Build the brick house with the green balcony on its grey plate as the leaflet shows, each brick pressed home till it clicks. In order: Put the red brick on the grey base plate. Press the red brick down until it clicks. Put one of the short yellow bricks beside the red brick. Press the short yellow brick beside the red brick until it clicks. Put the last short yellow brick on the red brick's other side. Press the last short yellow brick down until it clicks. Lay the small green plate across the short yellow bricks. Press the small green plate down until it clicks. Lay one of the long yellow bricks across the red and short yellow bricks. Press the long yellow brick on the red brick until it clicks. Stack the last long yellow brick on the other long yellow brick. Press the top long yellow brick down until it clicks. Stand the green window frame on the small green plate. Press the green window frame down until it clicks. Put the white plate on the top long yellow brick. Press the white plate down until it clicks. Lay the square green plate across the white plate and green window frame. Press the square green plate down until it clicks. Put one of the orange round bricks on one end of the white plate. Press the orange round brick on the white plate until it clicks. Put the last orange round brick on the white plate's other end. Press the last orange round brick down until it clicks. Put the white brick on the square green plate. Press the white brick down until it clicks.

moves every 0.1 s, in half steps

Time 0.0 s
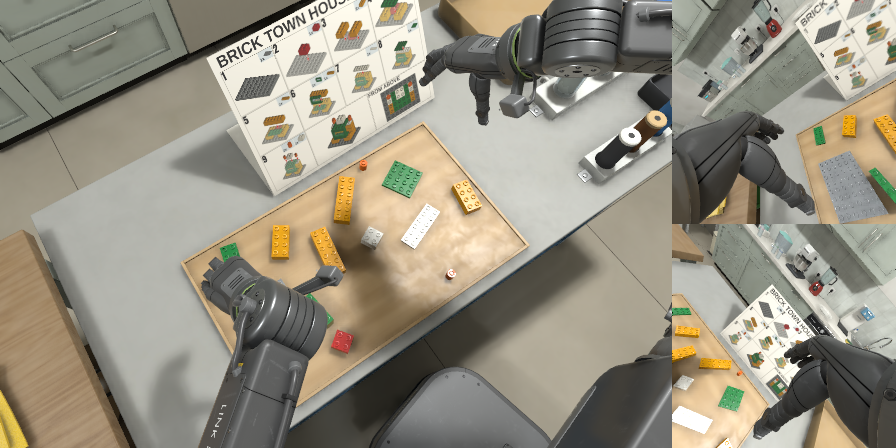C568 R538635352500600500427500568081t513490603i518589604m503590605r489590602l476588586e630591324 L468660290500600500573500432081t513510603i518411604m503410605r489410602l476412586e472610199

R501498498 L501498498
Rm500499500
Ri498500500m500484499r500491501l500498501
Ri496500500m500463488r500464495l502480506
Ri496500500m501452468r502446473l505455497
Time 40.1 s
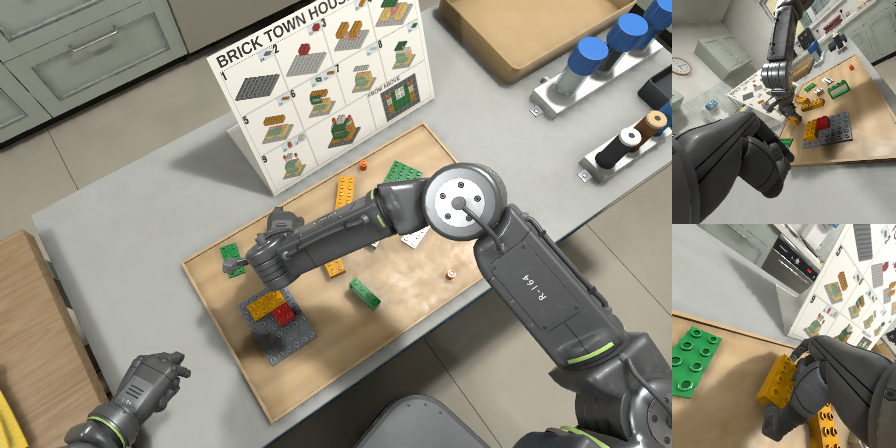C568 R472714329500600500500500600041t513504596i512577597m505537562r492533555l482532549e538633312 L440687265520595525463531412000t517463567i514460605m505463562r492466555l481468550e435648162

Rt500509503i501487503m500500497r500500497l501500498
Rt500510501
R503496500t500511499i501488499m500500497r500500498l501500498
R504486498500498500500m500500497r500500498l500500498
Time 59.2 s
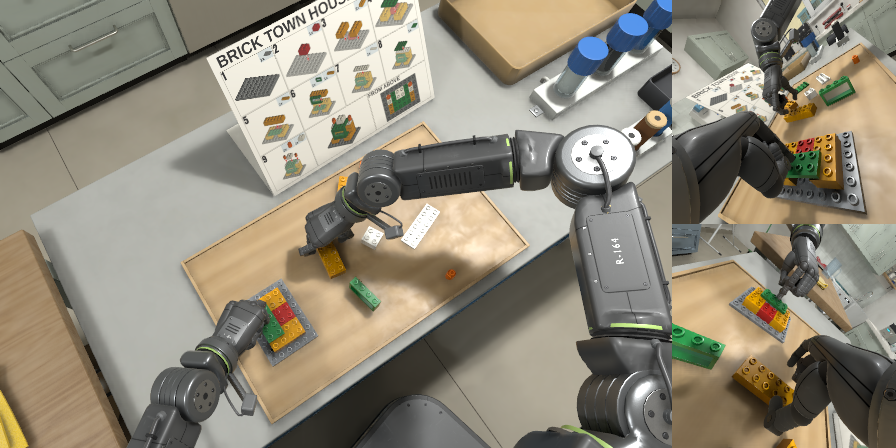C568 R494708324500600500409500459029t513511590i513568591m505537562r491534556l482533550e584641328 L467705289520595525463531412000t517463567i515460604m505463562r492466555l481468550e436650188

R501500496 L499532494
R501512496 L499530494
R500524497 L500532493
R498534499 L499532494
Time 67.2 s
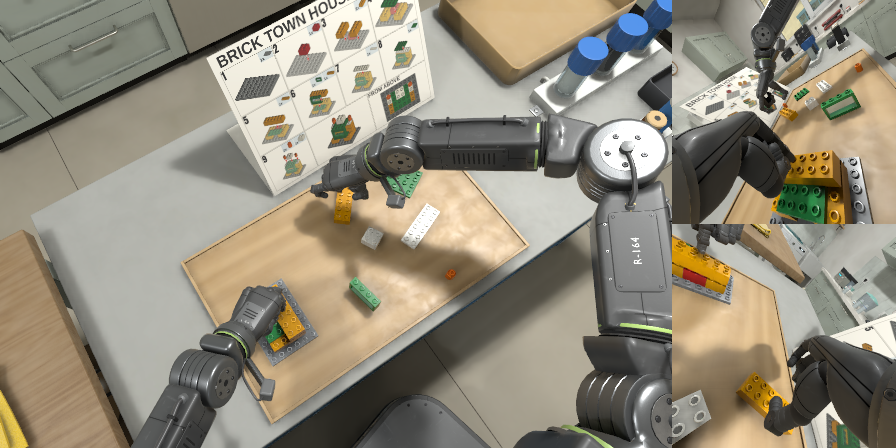C568 R500704348500600499400500507028t513511591i513567591m505536562r492534555l483533550e591636327 L474701293520595525463531412000t517463567i515460604m505463562r492466555l481468550e437645194

R520532537
R508526516
hold
R501506498
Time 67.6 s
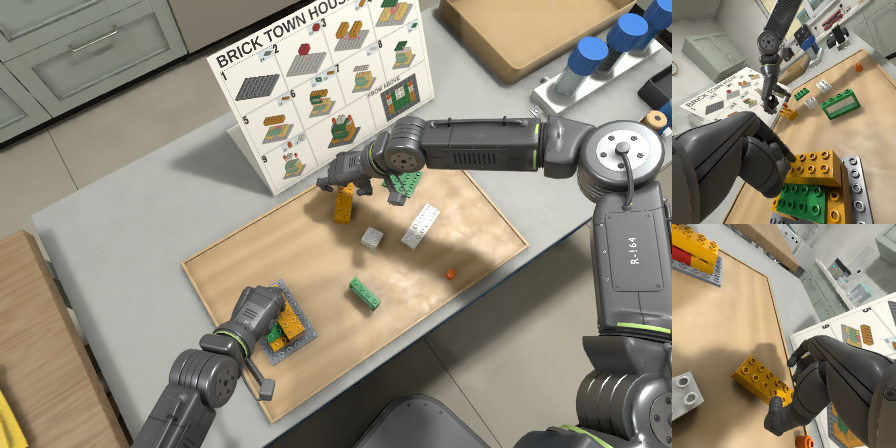C568 R502708351500600500401500512028t513511591i513567591m505536562r492534555l483533550e591637327 L474701293520595525463531412000t517463567i515460604m505463562r492466555l481468550e437645194

R501500498500500500500
hold
hold
R501498496
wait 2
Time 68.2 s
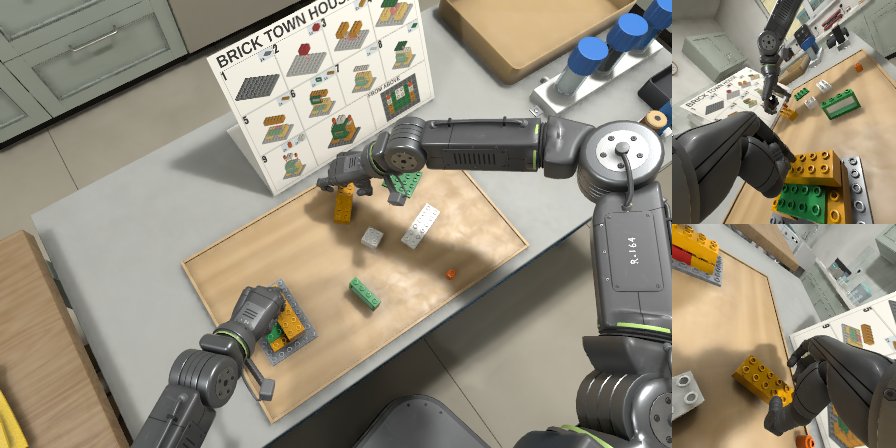C568 R502708351500600500401500512028t513511591i513567591m505536562r492534555l483533550e591638327 L474701293520595525463531412000t517463567i515460604m505463562r492466555l481468550e437645194

L501500496
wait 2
L500508497
L500518497
L499528494
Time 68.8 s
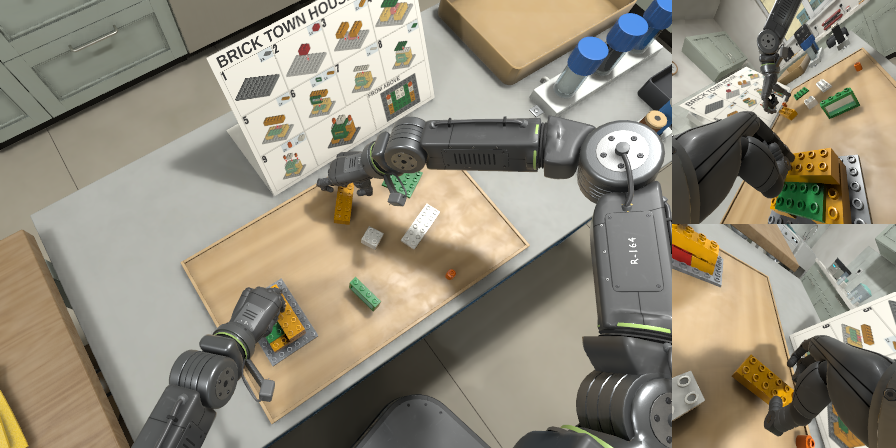C568 R502708351500600500401500512028t513511591i513567591m505536562r492534555l483533550e591638327 L474702293520595525463531412000t517463567i515460604m505463562r492466555l481468550e437646194

R500502497 L499534494
R500512497 L499536492i500501500
R500526497 L497544490
R497536500 L498546493i500502499
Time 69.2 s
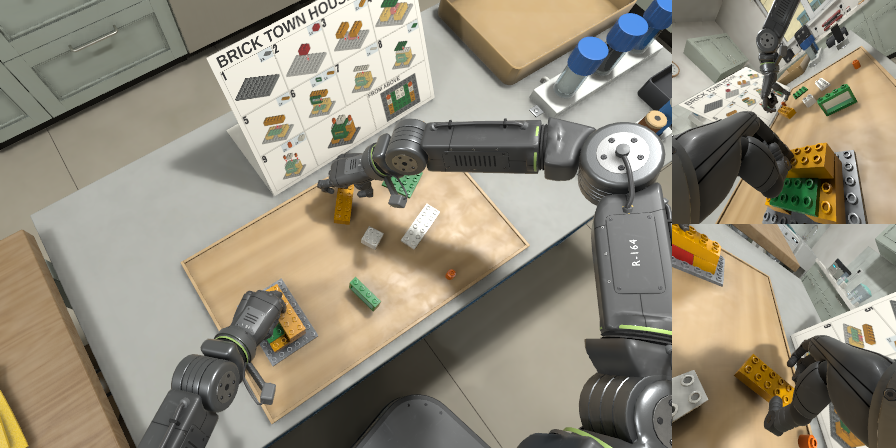C568 R502710351500600500401500512028t513511591i513567591m505536562r492534555l483533550e590638327 L474704292520594526463532413000t517463567i514457605m505463562r492466555l481468550e437648193

R496540502t500503500i500497500 Li500503499
R496534502t501505500i501495500 L500532500i500502499
R499524502 L502522501
Rt501504500i501495500 L500512503
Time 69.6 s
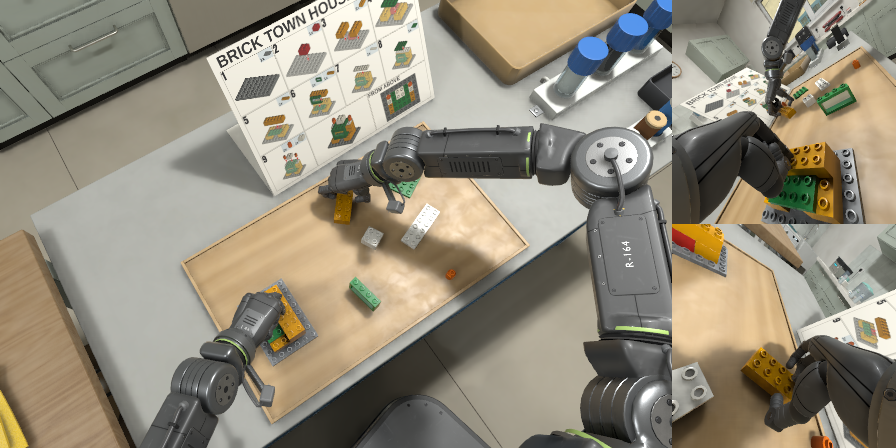C568 R502715351500600500401500512023t514515591i514563592m505536562r492534555l483533550e589641328 L474704292520594527463533413000t517463567i514458605m505463562r492466555l481468550e437650193

Rt500502500i500495500 L500502503
Ri500495500 L502490501i500501500
Rt499496500i500495500 L500480500
Rt500499500i500499500 L501478498i500501500
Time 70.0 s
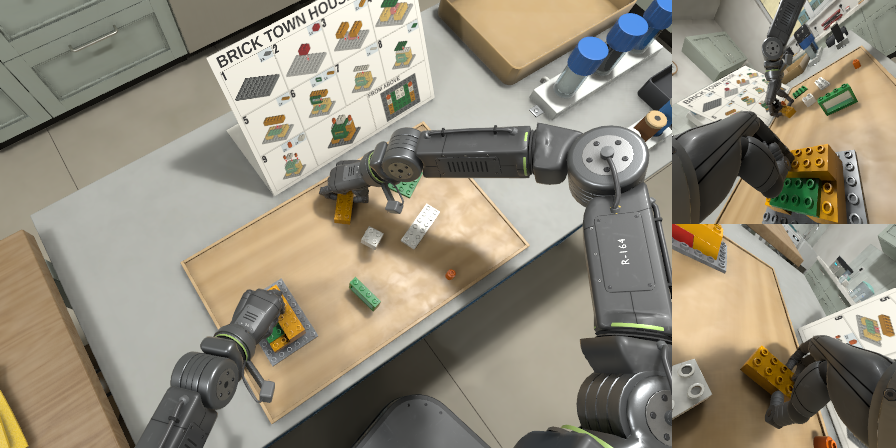C568 R502716351500600500401500512019t514516591i514559592m505536562r492534555l483533550e589641328 L474704293520595525463531413000t517463567i515461604m505463562r492466555l481468550e437648193

Rt500503499i500497499m500500499l500500499 Li499500500
Rt501507498i501495497m500500497r500500497l500500498 Li500499500
R500498497t500507498i501494497
Rt500506499i501492497m500500497l500500498
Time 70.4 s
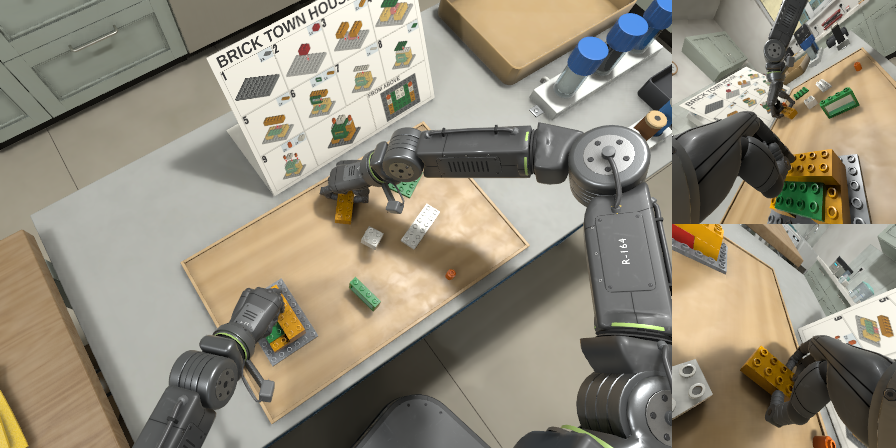C568 R502716351500600500401500512017t514517590i514558591m505536560r492534554l482533549e589641328 L474702293520595525463531412000t517463567i515461604m505463562r492466555l481468550e437646193

Rt500507498i501491497m500500497r500500498l500500498
Rt500507498r500500498 Li500499500
Rm500500497r500500498l501500498
Li500499500
Rm500500497r500500498l500501498 Li500499500
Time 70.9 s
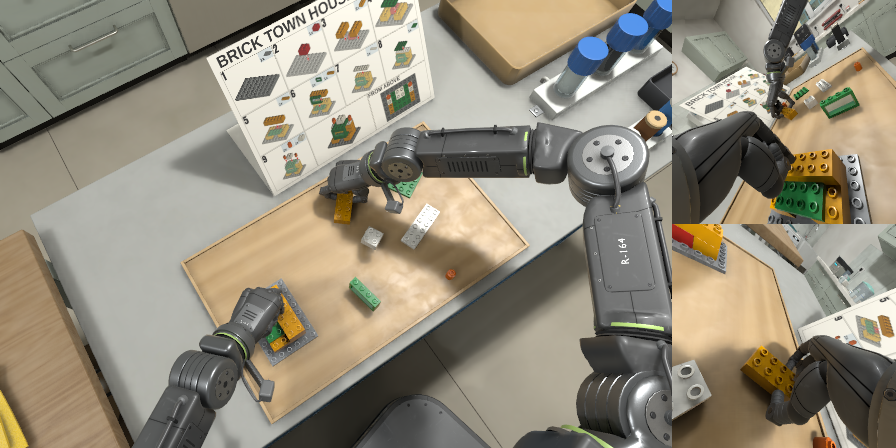C568 R502716351500600500401500512016t514518591i514558592m505536555r492534550l483533546e589641328 L474702293520595525463531412000t517464568i515463604m505463562r492466555l481468550e437646193

R501498496
R499498494 Li500499500
Rm500501499r499501498l500501498
hold
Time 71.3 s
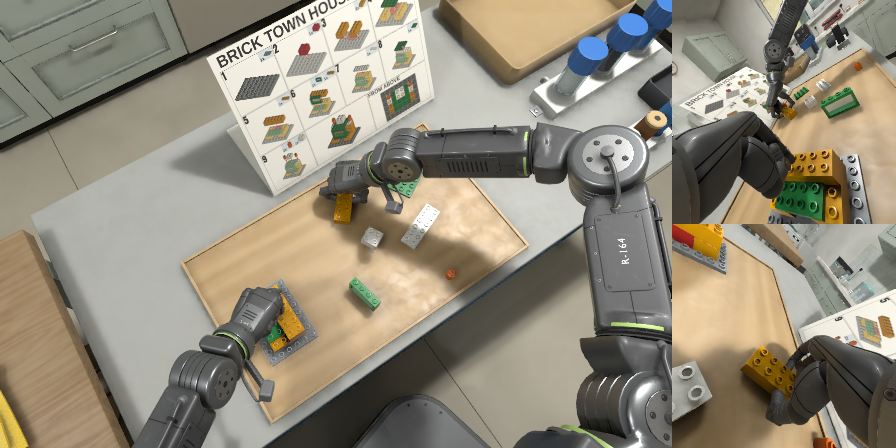C568 R502716351500600500401500512017t514518591i514558592m505537553r492534548l482534544e589641328 L474702293520595525463531412000t517464568i515463603m505463562r492466555l481468550e437646193

Li500499500
hold
Rr500501500
R500492497 L494488491
R501480496 L480468480e494488478
R493468482500496500500 L457452461
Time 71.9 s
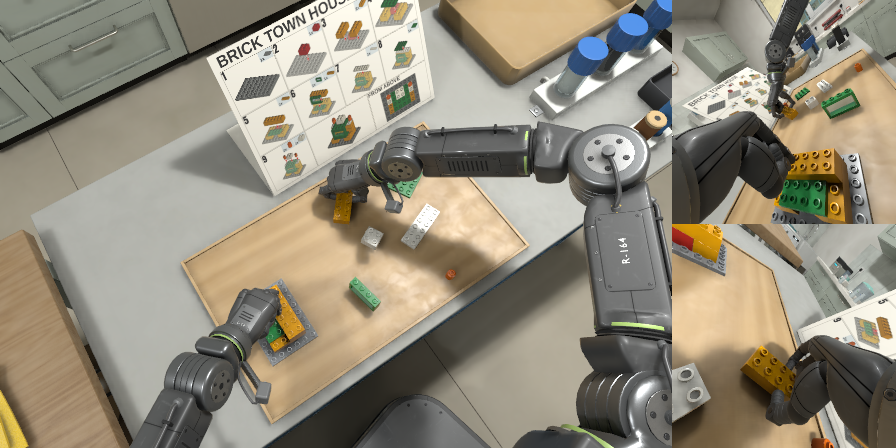C568 R501714351500600500401500512017t514518591i514558592m505537553r492535547l482535543e589640328 L472699292520595525463531412000t517464568i515463603m505463562r492466555l481468550e437646192

R483458460500486500500 L433450440
R469454432500476500500 L411456421
R456456408500468500500e473478500 L400464413
R448460389500462500500 L395468407e496514405
